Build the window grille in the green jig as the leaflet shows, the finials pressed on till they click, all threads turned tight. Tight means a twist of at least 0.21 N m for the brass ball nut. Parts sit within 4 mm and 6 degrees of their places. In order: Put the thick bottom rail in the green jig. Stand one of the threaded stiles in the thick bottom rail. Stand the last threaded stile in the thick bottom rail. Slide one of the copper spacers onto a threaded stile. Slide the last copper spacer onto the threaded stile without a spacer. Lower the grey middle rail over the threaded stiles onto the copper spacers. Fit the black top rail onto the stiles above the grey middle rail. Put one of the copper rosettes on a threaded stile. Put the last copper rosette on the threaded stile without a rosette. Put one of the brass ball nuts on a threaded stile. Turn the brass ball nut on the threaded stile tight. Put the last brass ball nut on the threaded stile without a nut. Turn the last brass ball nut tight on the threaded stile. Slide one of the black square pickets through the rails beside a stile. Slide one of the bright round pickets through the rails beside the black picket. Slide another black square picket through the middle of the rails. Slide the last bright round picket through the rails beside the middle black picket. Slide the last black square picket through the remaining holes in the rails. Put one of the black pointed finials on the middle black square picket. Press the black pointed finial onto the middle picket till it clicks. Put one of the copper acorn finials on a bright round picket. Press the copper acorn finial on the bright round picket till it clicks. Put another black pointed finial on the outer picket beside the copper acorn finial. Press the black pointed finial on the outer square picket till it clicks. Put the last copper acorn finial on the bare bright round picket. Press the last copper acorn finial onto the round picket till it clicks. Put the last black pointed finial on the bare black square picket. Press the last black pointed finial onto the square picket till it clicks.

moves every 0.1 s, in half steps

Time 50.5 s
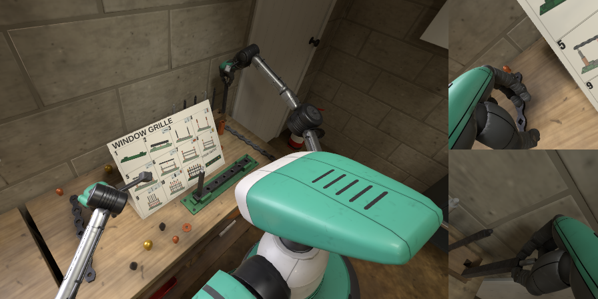C545 R529639495515597518427498568001t515536624i516559626m506544563r491540558l480537557e598619416 L445663339500600500572501430040t515480624i524426626m506426626r490460566l479461560e459633238

R541472438500502500500
R544474426e586502497
R545478415499504502500e586504490
R542484408e577506489
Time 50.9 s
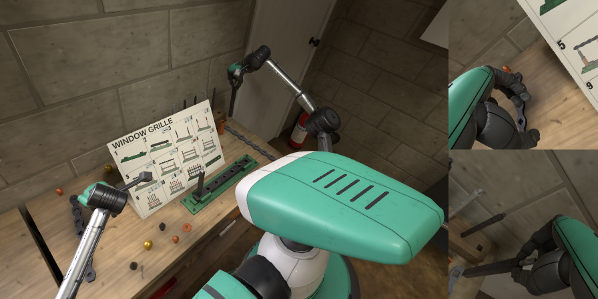C545 R538634480515597519428497570001t515536624i516559626m506544563r491540558l480537557e615620415 L445663339500600500572501430040t515480624i524426626m506426626r490460566l479461560e459633238

R538494403498504499500e572514486
R533498400500504500500e563512485
R532508399
R533516400499502502500
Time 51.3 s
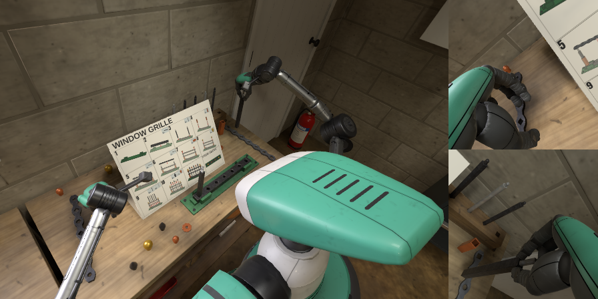C545 R545634460515597519430496571001t515536624i516559626m506544563r491540558l480537557e630623412 L445663339500600500572501430040t515480624i524426626m506426626r490460566l479461560e459633238

R532522401499502502500
R532526406
R532528413498502499500
R531528422498502499500
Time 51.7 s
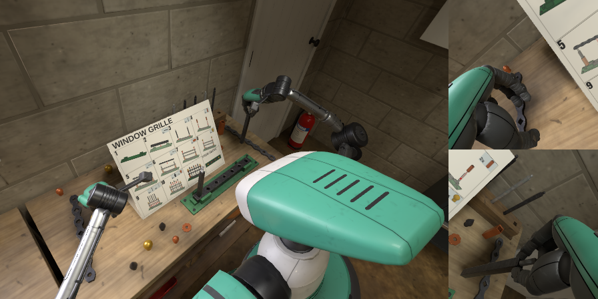C545 R552640441514597520431495572001t515536624i516559626m506544563r491540558l480537557e641628407 L445663339500600500572501430040t515480624i524426626m506426626r490460566l479461560e459633238

R528526432
R523524443499500502500
R519518457
R514514468
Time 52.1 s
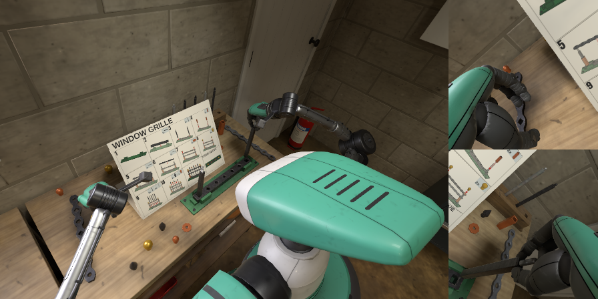C545 R557646429513597520431495572001t515536624i516559626m506544563r491540558l480537557e648631403 L445663339500600500572501430040t515480624i524426626m506426626r490460566l479461560e459633238

R508508481
R505504489
hold
hold
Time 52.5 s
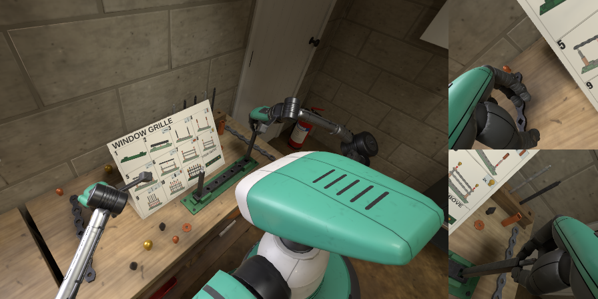C545 R559647426513597519431495572001t515536624i516559626m506544563r491540558l480537557e649631402 L445663339500600500572501430040t515480624i524426626m506426626r490460566l479461560e459633238

hold
R498500499500498500500
R498506499500494500500
R500508500500492500500
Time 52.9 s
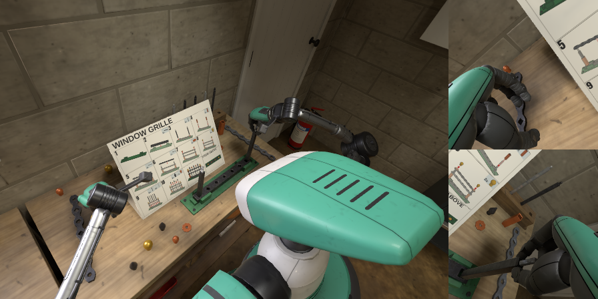C545 R558648426513597519430495571001t515536624i516559626m506544563r491540558l480537557e650631402 L445663339500600500572501430040t515480624i524426626m506426626r490460566l479461560e459633238

R502508501
R500508500
R500508500
R501506498
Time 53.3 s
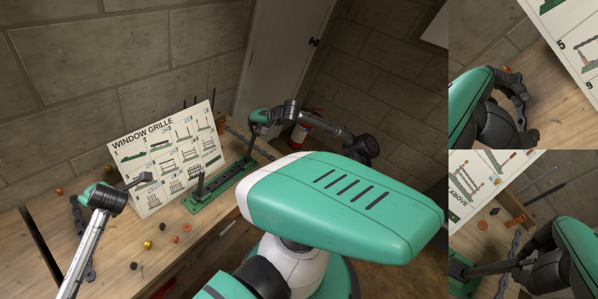C545 R558650426513597520428495569001t515536624i516559626m506544563r491540558l480537557e651632401 L445663339500600500572501430040t515480624i524426626m506426626r490460566l479461560e459633238

R501506498
R500508500
R500510500
R501508498
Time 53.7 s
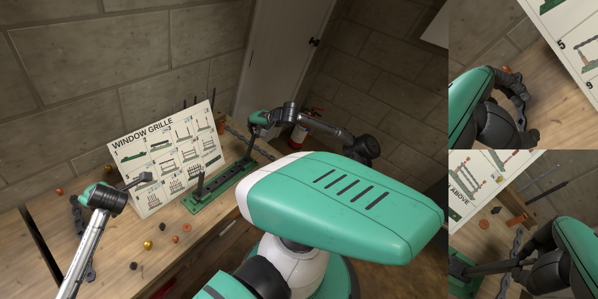C545 R559652426513597520428495570001t515536624i516559626m506544563r491540558l480537557e651633400 L445663339500600500572501430040t515480624i524426626m506426626r490460566l479461560e459633238

R501508498
R501508498
R501508498
R500508500
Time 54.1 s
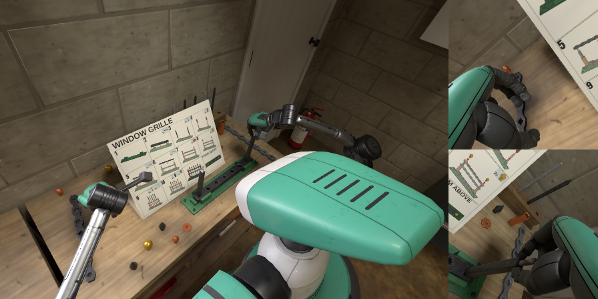C545 R559654426513597520428495570001t515536624i516559626m506544563r491540558l480537557e652633400 L445663339500600500572501430040t515480624i524426626m506426626r490460566l479461560e459633238

R500508500
R501508498
R501508498
R501508498
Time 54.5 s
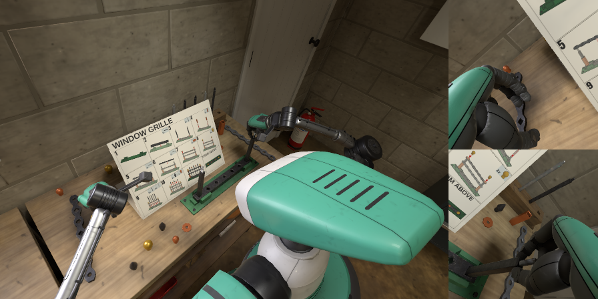C545 R559657426513597520428495570001t515536624i516559626m506544563r491540558l480537557e653633399 L445663339500600500572501430040t515480624i524426626m506426626r490460566l479461560e459633238

hold
R500498500
hold
R500498500
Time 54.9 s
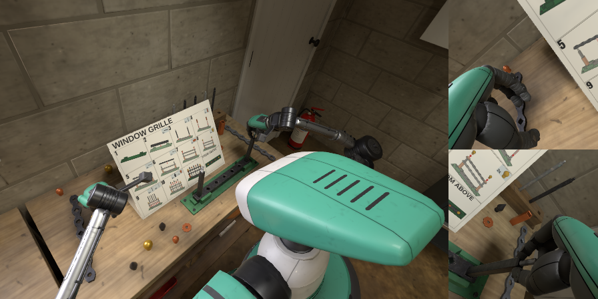C545 R559657426513597520428495570001t514536624i516559626m506544563r491540558l480537557e653633399 L445663339500600500572501430040t515480624i524426626m506426626r490460566l479461560e459633238

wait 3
Rt502514495i502487495l500499501
Rt501505499i501495499
Rt500499500i500501500l500501500
R500492500t500499500l500501499
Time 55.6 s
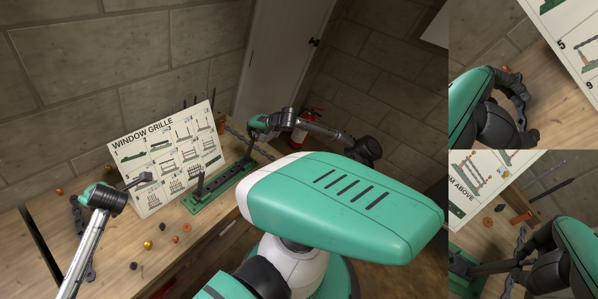C545 R559657426513597520428495570002t514535624i517560626m506544563r491540558l479537557e653633399 L445663339500600500572501430040t515480624i524426626m506426626r490460566l479461560e459633238

R500478500t500498500i500501500
R501460498t500498500i499502500l501500500
R501450498t500495500i499505500m500500501r500500501
R501446498t500493500i499506500m500500502r500500503l500500501
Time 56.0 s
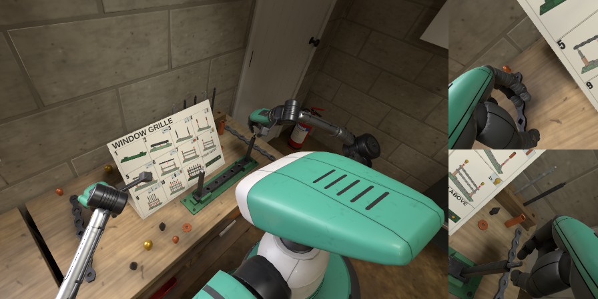C545 R559648426513597520428495570008t514531624i516564626m506544564r491540558l480537557e651632400 L445663339500600500572501430040t515480624i524426626m506426626r490460566l479461560e459633238

R500444500m500499507r500499504l500501502
R500444500t501497500m500500505l500501502
R500444500i500500499m500500503r499501504l500501501
R498444499m500500502r499501504l500501501
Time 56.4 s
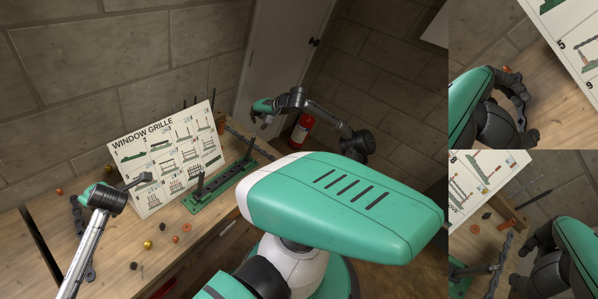C545 R559636426513597520428495570014t515527624i516567625m507543569r490540563l479538559e647629404 L445663339500600500572501430040t515480624i524426626m506426626r490460566l479461560e459633238

R500444500m500500502
R500446500m500500502
R500446500m500500502
R501446498i499500500m500500502
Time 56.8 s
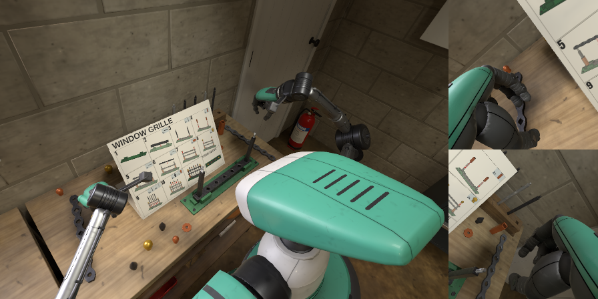C545 R559625426513597520428495570014t515527624i516567625m507543572r490540566l479539560e642626406 L445663339500600500572501430040t515480624i524426626m506426626r490460566l479461560e459633238

R501452498m500500502
R500462500m500500502
R500478500
hold
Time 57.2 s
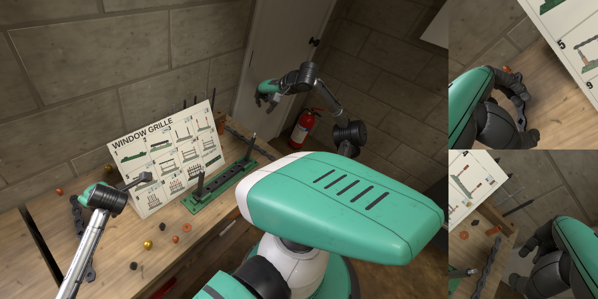C545 R559619426513597520428495570014t515527624i515567625m507543574r490540566l479539560e638623408 L445663339500600500572501430040t515480624i524426626m506426626r490460566l479461560e459633238

hold
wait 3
R493502507499504502500
R478508526496512507500
R458516549491522511500
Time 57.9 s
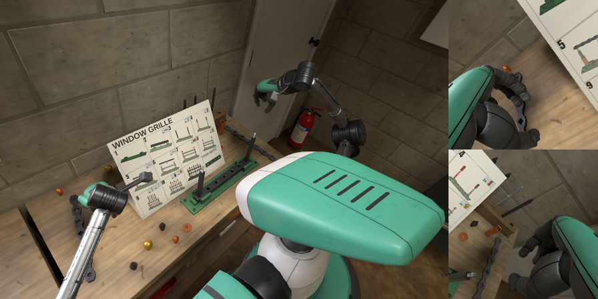C545 R557619428511598518431495572014t515527624i515567625m507543574r490540566l479539560e637623409 L445663338500600500572501430040t515480624i524426626m506426626r490460566l479461560e459633238

R442530569486532514500
R432548580484538516500e445516525 Le500502500
R434560581484540516500e440528525
R443562570488536514500e448530520
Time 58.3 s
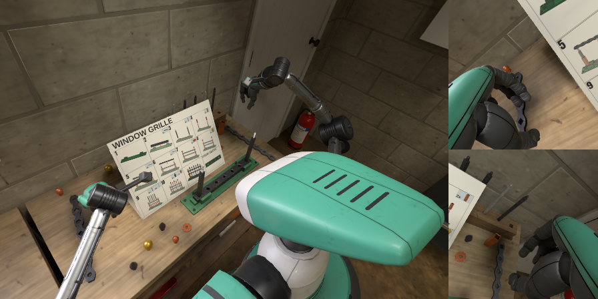C545 R543628443504600504452498588014t515527624i515567625m507543574r490540566l479539560e626626414 L445663339499600500572501430040t515480624i524426626m506426626r490460566l479461560e459634238

R460552553492528509500e462524513
R479532527497516505500
hold
R500500500
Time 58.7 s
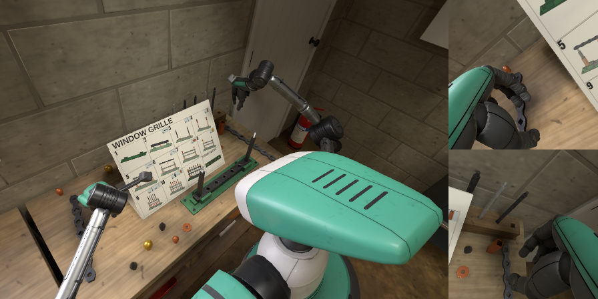C545 R538636450500600500464500593014t515527624i515567625m507543574r490540566l479539560e621629415 L445663339500600500572501430040t515480624i524426626m506426626r490460566l479461560e459634238

hold
hold
hold
hold
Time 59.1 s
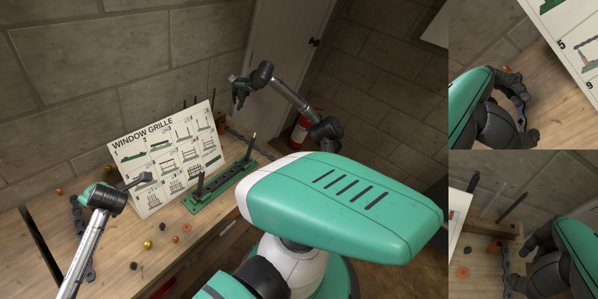C545 R538636450500600500464500593014t515527624i515567625m507543574r490540566l479539560e621629415 L445663339500600500572501430040t515480624i524426626m506426626r490460566l479461560e459634238

Rt500497501i500504502m499500503
Rt500487502i500515502m499500516
Rt500474501i502526501m498517538
Rt500467498i506529498m498548546
Rt500474496i505522497m500560532
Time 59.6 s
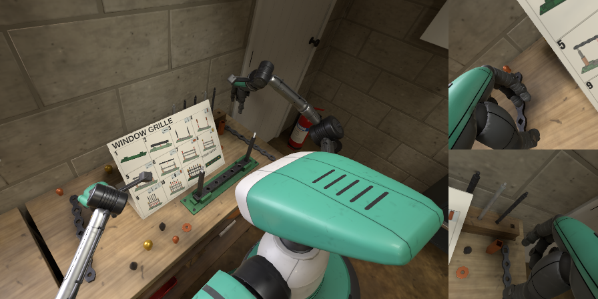C545 R538636450500600500464500593059t515503626i517593627m504559613r490540566l479539560e621629415 L445663339500600500572501430040t515480624i524426626m506426626r490460566l479461560e459634238

Rt500485497i507513497m502541512
Rm502522501
hold
Rt500503501i501499501m500501500
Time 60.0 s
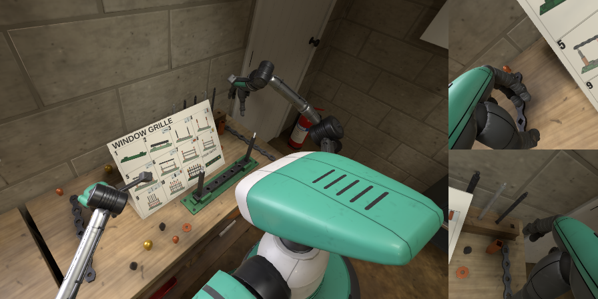C545 R538636450500600500464500593096t515488623i524606624m506605626r490540566l479539560e621629415 L445663339500600500572501430040t515480624i524426626m506426626r490460566l479461560e459634238

R499500512499500504500t500511502i500490502m500491500
R499504531496498509500t500511501i500484501m500489500
R498520549493496517500t500512500m500488500
R499542562491494525500t500510500i500490500m500488500
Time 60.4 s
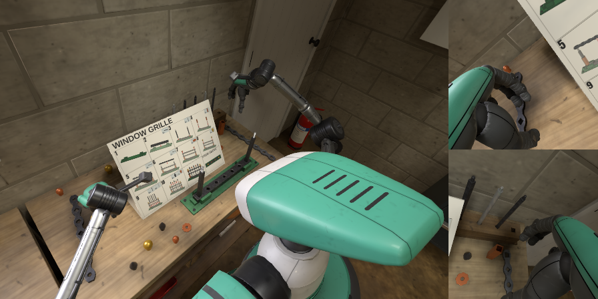C545 R537637455494600497463500593078t515500625i524591625m506594626r490540566l479539560e622630415 L445663338500600501572501430040t515480624i524426626m506426626r490460566l479461560e459634238

R502564566490492529500t500511500i500490500m500488500
R501580563489490531500t500514500i500488500m500488500
R497590555488486533500t500512500i500489500m500488500
R492596548485486533500t500510500i500489500m500488500
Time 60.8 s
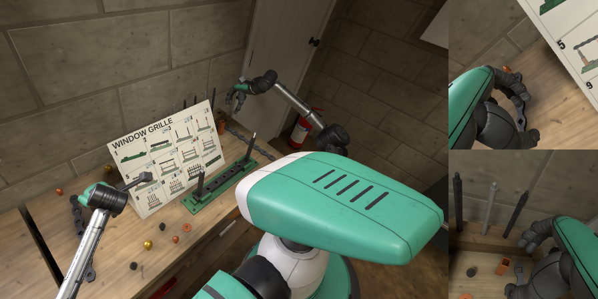C545 R536653468473596487456500590049t515515625i524578626m506578626r490540566l479539560e630636413 L445663339500600500572501430040t515480624i524426626m506426626r490460566l479461560e459634238

R485592540487486530500t500509500i500495500m500494500
R479582534488488526500t500502500i500496500m500496500
R479564527488490521500t500503500i500498500
R483544518492492516500t500502499i500497499m500497499
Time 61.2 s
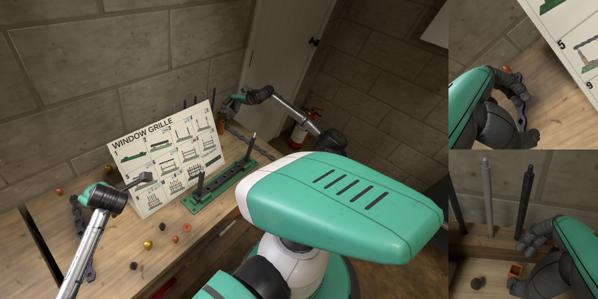C545 R531669475458587475448499585035t515521625i524571626m506571626r490540566l479539560e630642413 L445663339500600500572501430040t515480624i524426626m506426626r490460566l479461560e459634238

R489524509t501509498i499495499m500495498r500500498l500500498
Rt500501500i499500500m501500500r500500501l501500500
Ri500501501m500502501r500500501l500500501
Rl500500501
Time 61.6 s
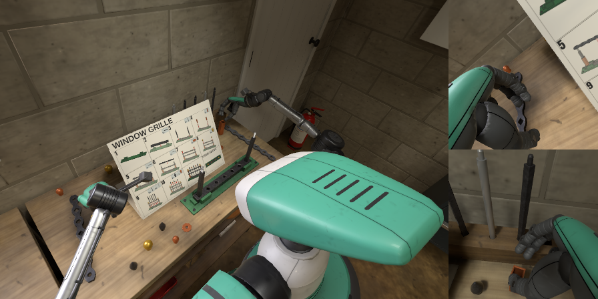C545 R530672476455585473446499584030t515525624i523569625m506569625r490540566l479539559e628644413 L445663339500600500572501430040t515480624i524426626m506426626r490460566l479461560e459634238

Rm500501500
R501510498499498502500
R501524498
R501538498499498502500
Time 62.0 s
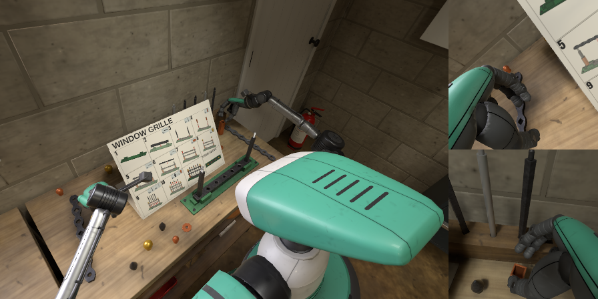C545 R530675476455585472446499584032t515523624i524570626m506570625r490540566l478539560e629644413 L445663339500600500572501430040t515480624i524426626m506426626r490460566l479461560e459634238

R500542500e501504498
R500540500
R500532500
R501524498
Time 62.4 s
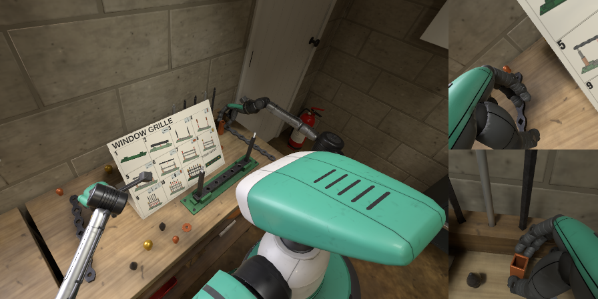C545 R530683476455585472445499584032t515523624i524570626m506570625r490540566l478539560e629646413 L445663339500600500572501430040t515480624i524426626m506426626r490460566l479461560e459633238

hold
hold
hold
Rt500504500i500495500m500497500
Rt500505500i500493500m500495500
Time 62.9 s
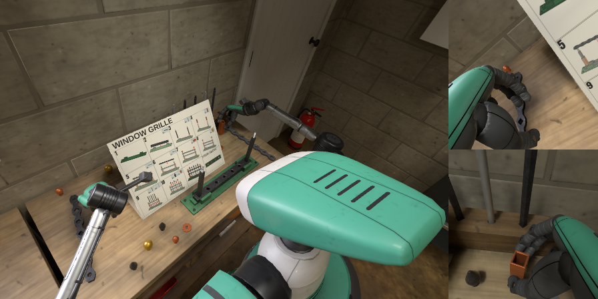C545 R530684476455585472445499584031t515524624i524569626m506570625r490540566l478539560e629646412 L445663339500600500572501430040t515480624i524426626m506426626r490460566l479461560e459633238

Rt500505500i500493499
Rt500505500i500493499m500495500
Rt500504500i500494500m500495500
Rt500499500i500501500m500495500
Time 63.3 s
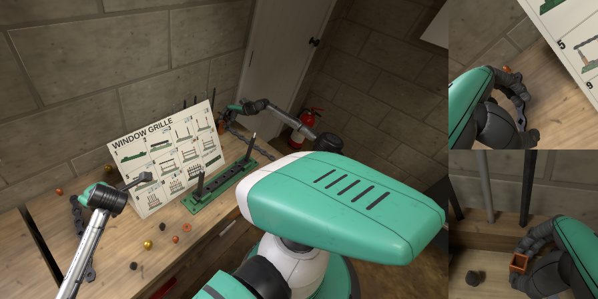C545 R530684476455585472446499584019t515529625i524562626m506563625r490540566l478539560e629646412 L445663339500600500572501430040t515480624i524426626m506426626r490460566l479461560e459633238

Ri500501500m500495500
Rt501506499i499496499m500499499
Rt501513497i499493498m500498498r500501498l501500498
Rt501518495i499491497m499496497r500500497
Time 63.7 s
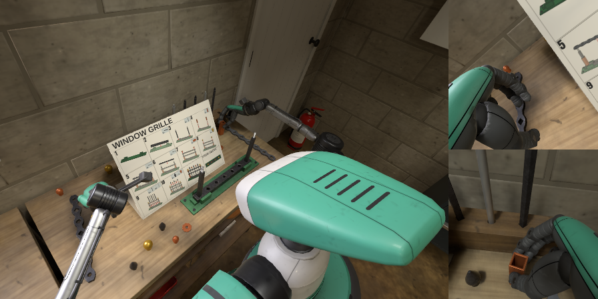C545 R530684476455585472445499584018t515529625i524561626m507562625r490540566l479539559e629646412 L445663339500600500572501430040t515480624i524426626m506426626r490460566l479461560e459633238

Rm499494497r500500497l501500497
Rr500500497
Rt502514496r500500497l501500497
Rr500500497
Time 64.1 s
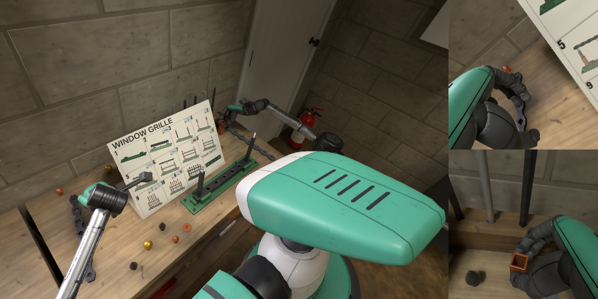C545 R530684476455585472445499584016t514530624i524561625m506562625r490540561l479539555e629646412 L445663339500600500572501430040t515480624i524426626m506426626r490460566l479461560e459633238

hold
R501496498500498500500m500494498r500501497l500500498
R501480496
R503460488500498500500
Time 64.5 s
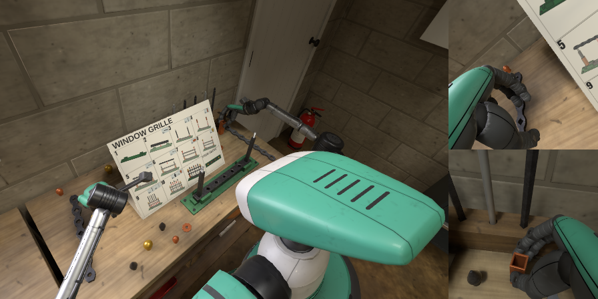C545 R530682475455585471445499583016t514530624i524561625m506562625r490541558l479539553e629646413 L445663339500600500572501430040t515480624i524426626m506426626r490460566l479461560e459633238

R509440472498494499500t502515496r500501498l500501498
R515428460497492498500
R519416450495490497500
R519412446495490497500i498491498r499501499l500501499
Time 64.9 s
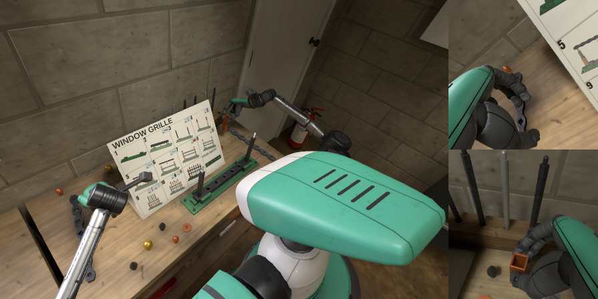C545 R533667466458585467440502580016t514530624i524561625m506562625r490541557l479540552e633641411 L445663339500600500572501430040t515480624i524426626m506426626r490460566l479461560e459633238

R521408444497490498500
R522408445496490499500
R526408443496490499500
R530410441497490498500
